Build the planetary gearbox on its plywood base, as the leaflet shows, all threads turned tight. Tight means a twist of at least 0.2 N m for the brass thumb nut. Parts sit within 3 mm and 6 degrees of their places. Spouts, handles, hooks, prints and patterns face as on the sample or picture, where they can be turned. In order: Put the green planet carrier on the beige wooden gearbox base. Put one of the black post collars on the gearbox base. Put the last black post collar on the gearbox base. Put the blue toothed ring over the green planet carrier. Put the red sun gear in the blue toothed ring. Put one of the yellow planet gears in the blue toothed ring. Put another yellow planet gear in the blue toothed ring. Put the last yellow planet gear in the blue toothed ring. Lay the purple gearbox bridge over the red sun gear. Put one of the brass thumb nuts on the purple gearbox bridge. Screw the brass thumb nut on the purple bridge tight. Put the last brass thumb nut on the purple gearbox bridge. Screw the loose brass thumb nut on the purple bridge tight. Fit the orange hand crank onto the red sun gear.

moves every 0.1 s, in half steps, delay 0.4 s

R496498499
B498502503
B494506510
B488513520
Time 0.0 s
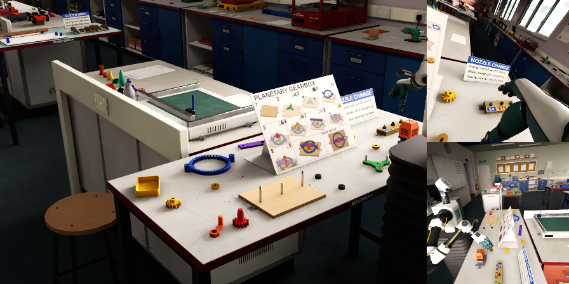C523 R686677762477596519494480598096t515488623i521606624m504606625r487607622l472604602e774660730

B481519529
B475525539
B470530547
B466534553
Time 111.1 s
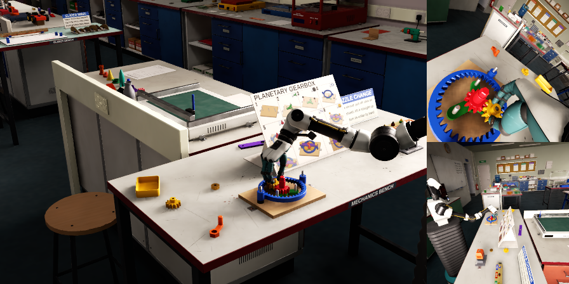C523 R549711659496600492419492443022t515528624i524564625m507565625r490542558l478541552e639673644

Rr500500502l500500502
Rt500499500r500500502
Rr500500502l500500502
Rr500500502
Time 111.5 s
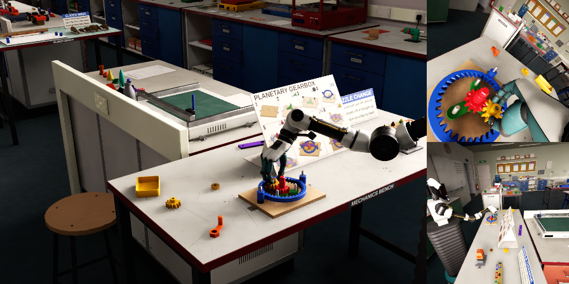C523 R549711659496600492418492443029t515525624i524569625m507569625r490541562l478540556e639673644

Rr500500502
Rl501499501
hold
R503492499t500498500i500502500m500502500
R503476499
R502454501500502500500
R505432504501504503500
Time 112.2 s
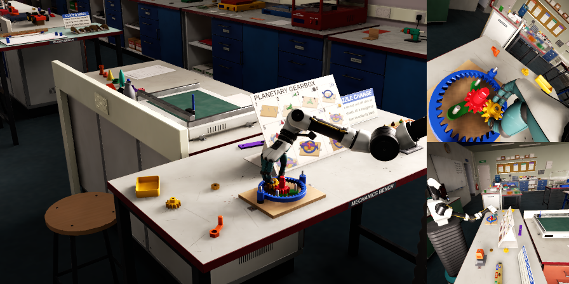C523 R549711659496600492418492443031t515524624i524570625m507569625r490541566l479539559e639673644

R511416512500508506500
R518408527501512511500
R527406540502518513500
R534412556503524516500
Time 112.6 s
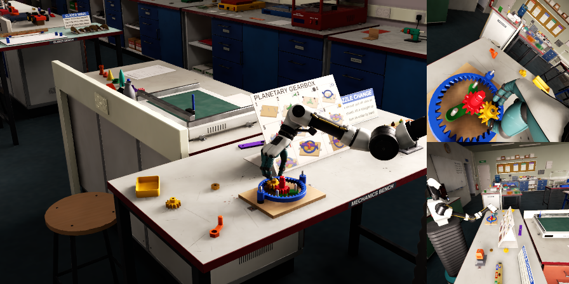C523 R549701660495600492417491444035t515522624i524572625m507571625r490541566l479539560e639672645

R540420564502528520500
R546434572504530520500
R549442575506530519500
R553450576508532515500
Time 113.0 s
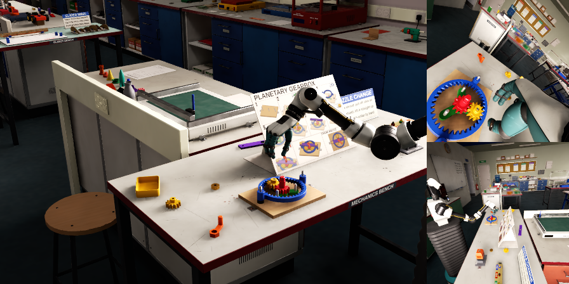C523 R554682670483598495412483456035t515522624i524572625m507571625r490541566l479539560e644675651

R555454577508532515500
R557458578508532513500
R560460581510532509500
R562460581510532508500
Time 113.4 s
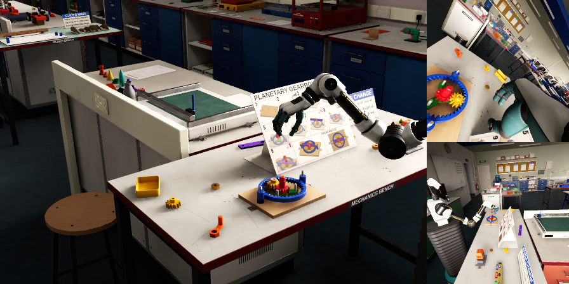C523 R563672685472596503407474474035t515522624i524572625m507571625r490541566l479539560e655679662

R562460580509530505500
R565460576508528501500
R565458576507526498500
R566456574506524496500
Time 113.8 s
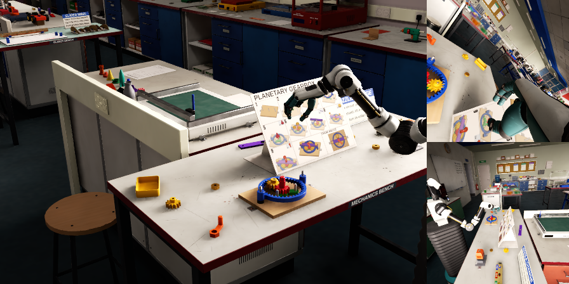C523 R575664702466593516406467493035t515522624i524572625m507571625r490541566l479539560e670678675

R567456573504522493500
R567456571503520492500
R569456571501520490500
R571456572499520489500
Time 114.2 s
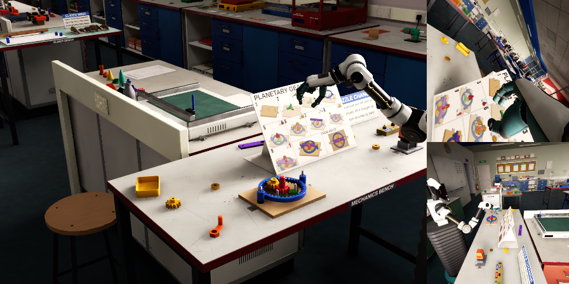C523 R589656719471592527406468510035t515522624i524572625m507571625r490541566l479539560e684671687

R571458572498518487500
R572458570496518486500
R570460569496516486500
R572462570494516485500
